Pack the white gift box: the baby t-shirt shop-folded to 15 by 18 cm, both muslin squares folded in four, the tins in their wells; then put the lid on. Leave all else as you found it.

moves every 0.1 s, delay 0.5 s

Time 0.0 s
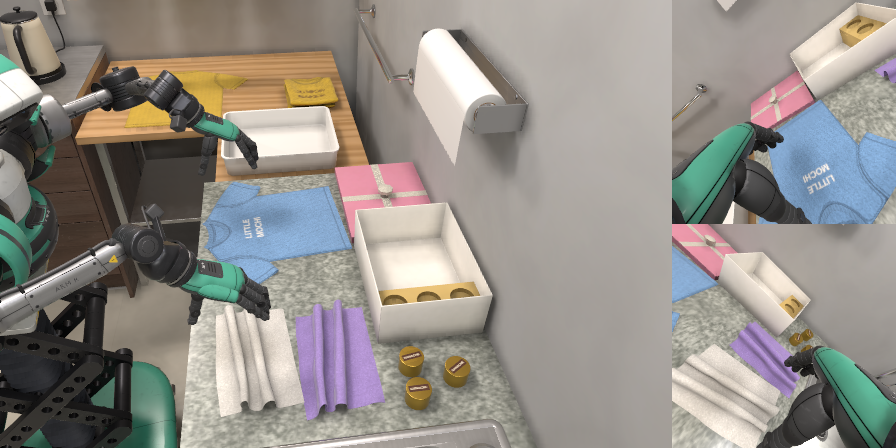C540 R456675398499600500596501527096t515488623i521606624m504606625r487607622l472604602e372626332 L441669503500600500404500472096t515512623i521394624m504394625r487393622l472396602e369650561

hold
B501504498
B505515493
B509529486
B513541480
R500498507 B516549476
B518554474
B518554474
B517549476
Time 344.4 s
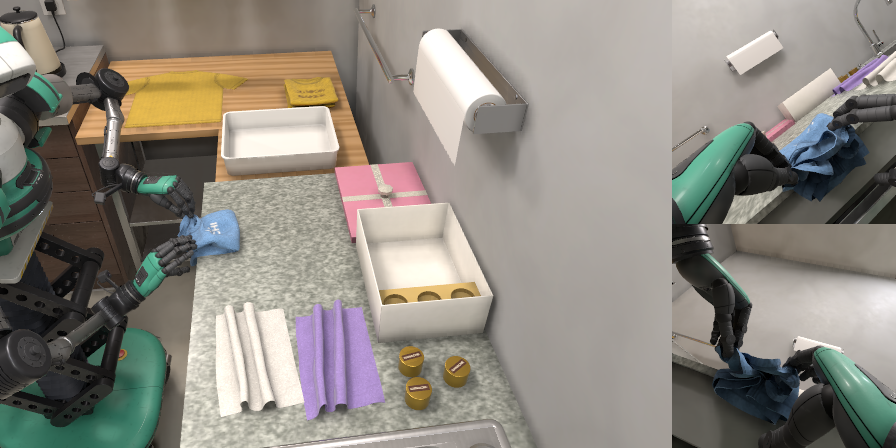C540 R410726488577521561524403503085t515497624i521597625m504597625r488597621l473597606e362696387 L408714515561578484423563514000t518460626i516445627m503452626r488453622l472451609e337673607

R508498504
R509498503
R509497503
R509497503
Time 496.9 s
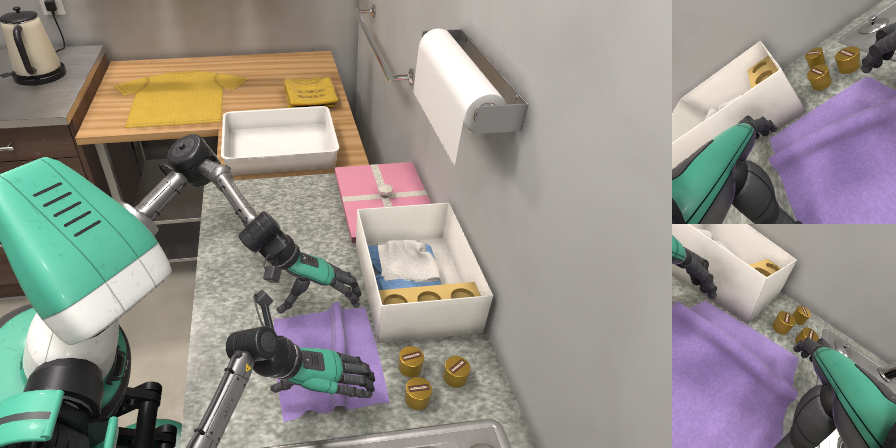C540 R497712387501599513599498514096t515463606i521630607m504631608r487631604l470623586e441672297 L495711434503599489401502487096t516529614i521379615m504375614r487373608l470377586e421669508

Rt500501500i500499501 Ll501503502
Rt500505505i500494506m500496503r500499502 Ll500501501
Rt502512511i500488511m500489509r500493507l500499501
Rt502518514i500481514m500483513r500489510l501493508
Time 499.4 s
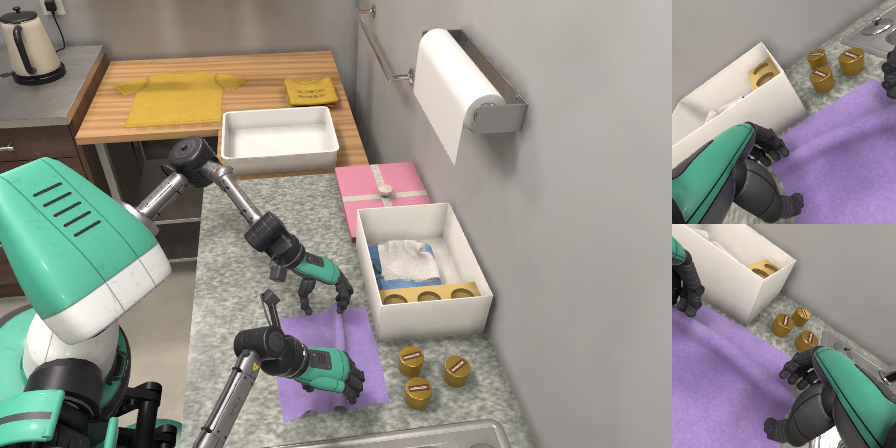C540 R500712387501599513599498514051t515516624i521581625m504583625r487581622l472583610e442672298 L498711434504599489401502487050t515485624i521422625m504419625r488420621l472417609e422670507

R503505501 L503505500500500499500
R501505500 L501505500
R500505500 L500505500
R499506500 L499505500
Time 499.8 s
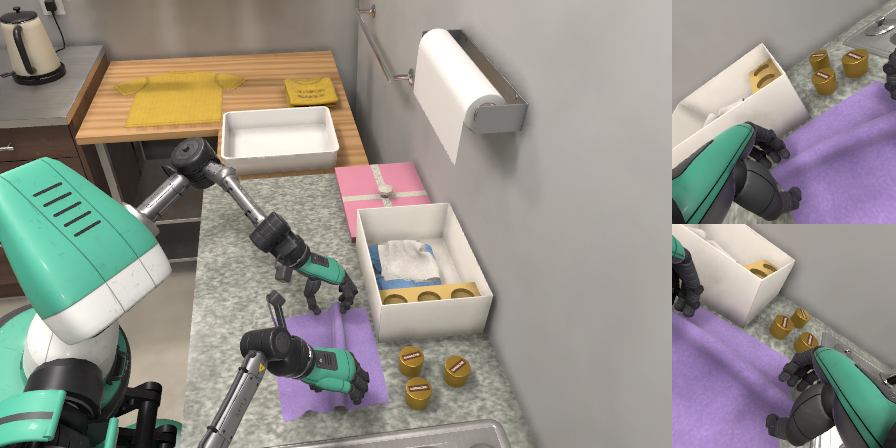C540 R502713387501599512599497514046t515517624i521578625m504578625r487579622l472581609e443673299 L500712435505599489401503487043t515481624i521424625m504422625r488423621l472421609e423670506

R499506500 L499505500
R500506500 L500505500
R500505500 L500504500e499498500
R499504500 L500504500
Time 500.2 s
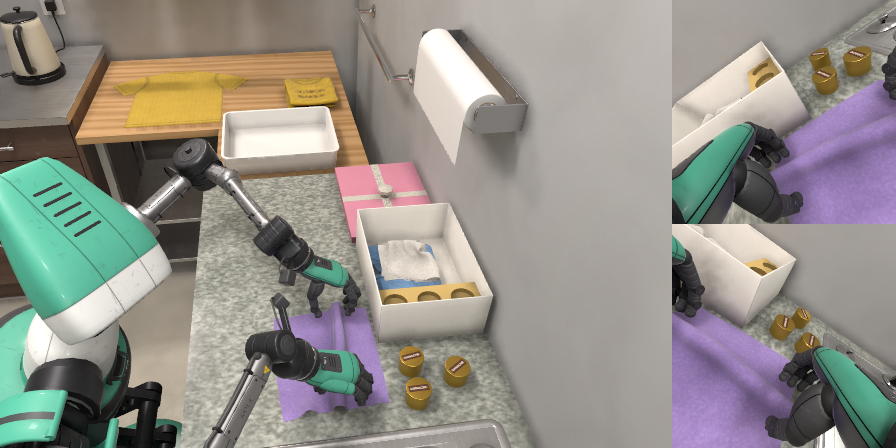C540 R504715388502599512599496514047t515516624i521578625m504578625r487579622l472580609e444674299 L502714435505599489401504487047t515484625i521423625m504422625r488422621l472420609e424671506

R499504500 L499503500
R500503500e499499499 L499503500
R500502500e499496501
R500502500e500500500 L500502500
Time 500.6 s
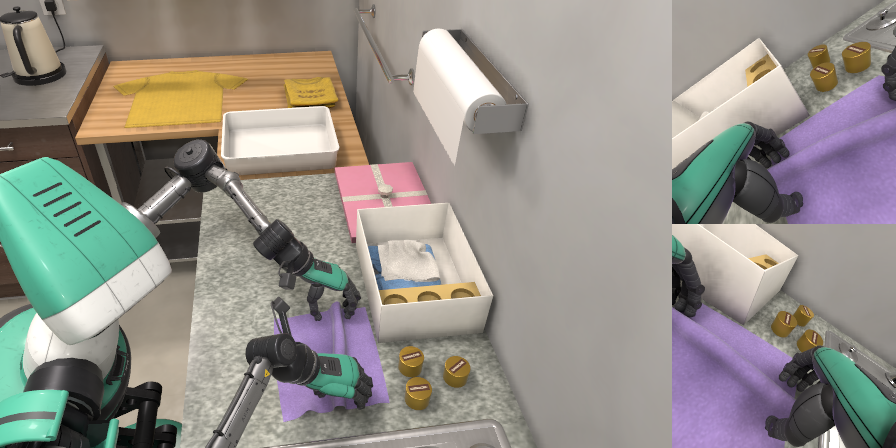C540 R504717388502599512599496514047t515516624i521578625m504578625r487579622l472580609e444675299 L502716435505599489401504487047t515484625i521423625m504422625r488422621l472420609e424672506

Re500500500
Rt501500500
R500502500
hold
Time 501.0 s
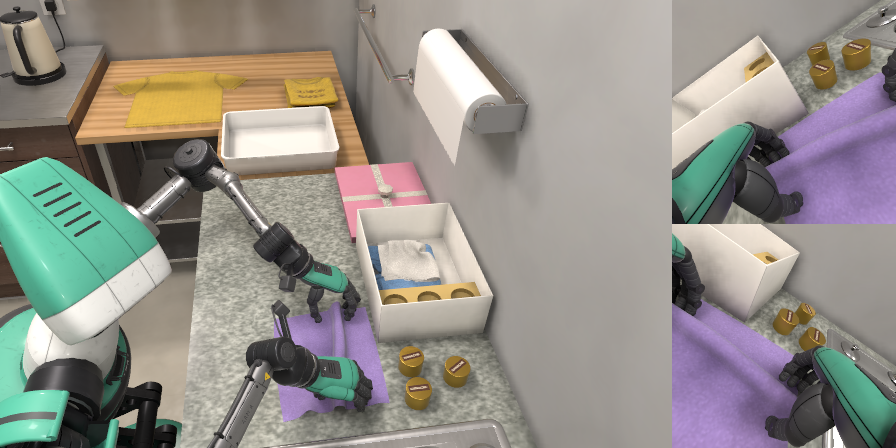C540 R504719388502599513599496514047t515516624i521578625m504578625r487579622l472580609e444675299 L502718435506599489401504487047t515484625i521423625m504422625r488422621l472420609e424672506

Rt501496500i500503500m500503500r500503500l500503500 Lt500503499i500497500m500498500r500497500l500497500
R499502500t500489500i500508500m500509500r500508500l500509500 L499502500t500510499i500492500m500492500r500491500l500492500
R497503500t501481499i500513500m500514500r500513500l501510499 L497503500t500518499i500486500m500487500r500486500l500488499
R496503499t500474498i500516500m500517500r500516500l501511497 L496502500t500525499i500483500m500481500r500484500l500486497
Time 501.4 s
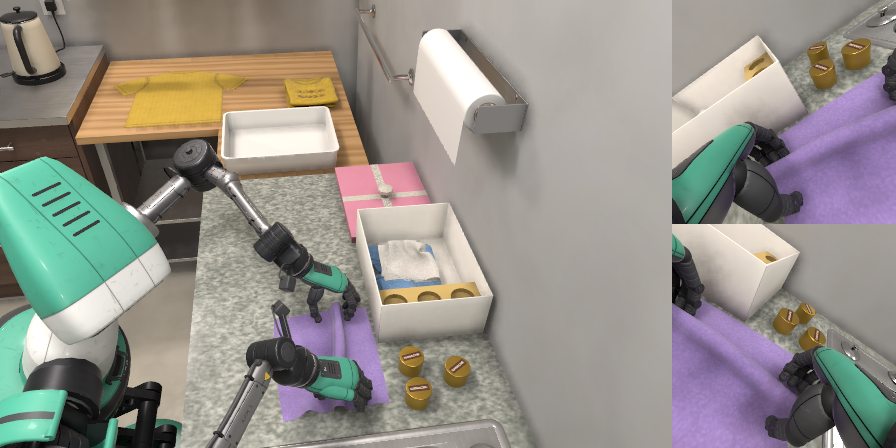C540 R504719388502599513599496514047t515516624i521578625m504578625r487579622l472580609e444674299 L502718435505599489401504487047t515484624i521423625m504422625r488422621l472420609e424672506

R495503499t500475497i500512500r500512500l500509496 L496502499500500501500t500524498m500482499r500488500
R496502499500500501500t500482497l499507497 L496502499t500518497m500491499l501495498
R496501499t500491498l499506498 L496501499t500503500m499496500
R496501499t499503501 L496501500t500493502l500498499
R496501500t499510503 L496501500t500490502m499501501
